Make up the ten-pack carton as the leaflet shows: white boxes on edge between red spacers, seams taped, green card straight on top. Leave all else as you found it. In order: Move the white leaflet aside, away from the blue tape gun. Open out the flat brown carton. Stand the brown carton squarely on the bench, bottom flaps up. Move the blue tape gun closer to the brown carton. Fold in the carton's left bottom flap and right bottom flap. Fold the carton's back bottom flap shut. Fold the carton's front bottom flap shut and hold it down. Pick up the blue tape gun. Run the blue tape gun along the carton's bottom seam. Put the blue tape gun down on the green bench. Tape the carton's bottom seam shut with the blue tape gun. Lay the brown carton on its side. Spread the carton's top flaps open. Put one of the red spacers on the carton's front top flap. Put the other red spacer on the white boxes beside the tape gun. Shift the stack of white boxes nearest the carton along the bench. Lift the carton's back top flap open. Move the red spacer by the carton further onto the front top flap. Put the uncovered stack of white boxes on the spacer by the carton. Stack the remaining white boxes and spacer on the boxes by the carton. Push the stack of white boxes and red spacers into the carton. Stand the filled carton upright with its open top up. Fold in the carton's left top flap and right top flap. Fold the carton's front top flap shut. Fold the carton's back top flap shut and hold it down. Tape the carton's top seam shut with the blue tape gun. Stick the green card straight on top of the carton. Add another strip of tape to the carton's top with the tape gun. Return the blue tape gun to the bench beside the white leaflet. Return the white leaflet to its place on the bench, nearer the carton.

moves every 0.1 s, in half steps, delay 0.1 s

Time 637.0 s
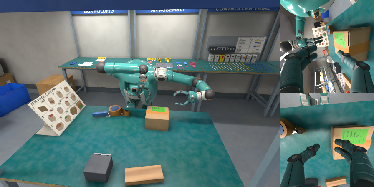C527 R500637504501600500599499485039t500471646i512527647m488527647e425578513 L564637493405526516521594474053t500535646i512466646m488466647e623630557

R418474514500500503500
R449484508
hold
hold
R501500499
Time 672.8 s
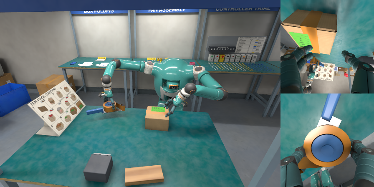C527 R429662516500600500433500574099t500442646i512558647m488558647e437594590 L541647467443581514489509401077t500548646i512453647m488454647e639623485

B516472514
B517469515
B518468516
B519467517
B520465517
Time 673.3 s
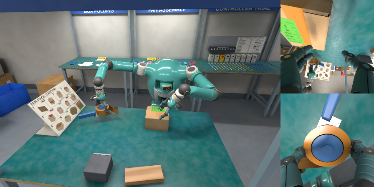C527 R416662504500600500429500570099t500442646i512558647m488558647e420594578 L530647462443581511495509401077t500548646i512453647m488454647e628623485

B521464517
B522463518
B522462519
B522462519
B522462519
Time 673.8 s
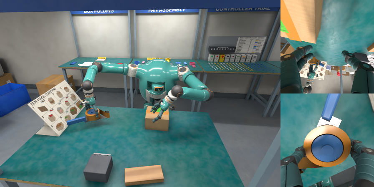C527 R401662488500600500424500565099t500442646i512558647m488558647e399594563 L517647454442581507502509400077t500548646i512453647m488454647e613623484

B522462519
B522462518
B522463518
B521463518
B520464518
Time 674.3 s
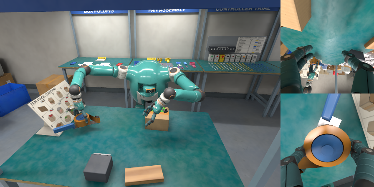C527 R385662471500600500420500559099t500442646i512558647m488558647e379594545 L504647445442581502509509401077t500548646i512453647m488454647e598623481

B520466517
B519468516
B518469515
B517471514
B515473513
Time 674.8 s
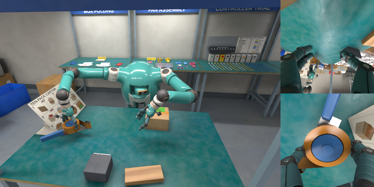C527 R373662454500600500416500554099t500442646i512558647m488558647e362594528 L493647436442581499515509402077t500548646i512453647m488454647e584623479

B514476512
B513478511
B511480510
B509483508
B508486507
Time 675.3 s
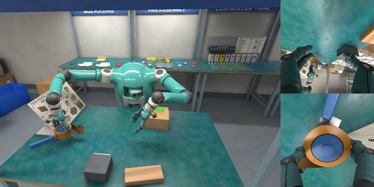C527 R365662442500600500413500550099t500442646i512558647m488558647e351594515 L486647429442581496520509402077t500548646i512453647m488454647e575623476

B506489506
B504492504
B503495502
hold
hold
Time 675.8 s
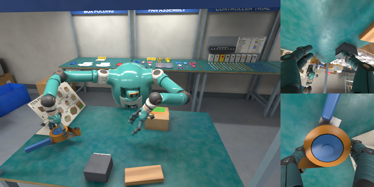C527 R362662437500600500413500548099t500442646i512558647m488558647e346594510 L483647426442581495521509403077t500548646i512453647m488454647e571623475

hold
hold
hold
R496498490500482500500
R493498479500462500500
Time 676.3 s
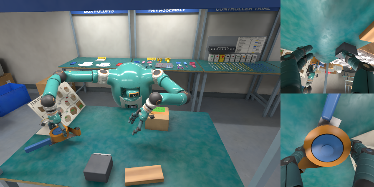C527 R362662437500600500413500548099t500442646i512558647m488558647e346594509 L483647426442581495521509403077t500548646i512453647m488454647e571623475

R492498474500456500500
R489498474500456500500
R489498474499456501500
R492498474497456500500
R492498474499456499500
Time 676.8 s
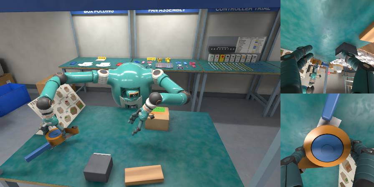C527 R359662430500600500401500511099t500442646i512558647m488558647e349596504 L483647426442581495521509403077t500548646i512453647m488454647e571623475

R489498474500456500500
R490496476499456501500
R492496477499456501500
R490498476499456501500e516502476
R490500476500456500500e519502476
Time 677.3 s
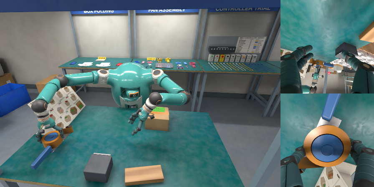C527 R357662423500600500405500469099t500442646i512558647m488558647e352599498 L483647426442581495521509403077t500548646i512453647m488454647e571623475

R489498477499456499500e516506479
R489498480499456499500e514508480
R489498480499456501500e516508479
R489498480499456501500e517506480
R489498483500458500500
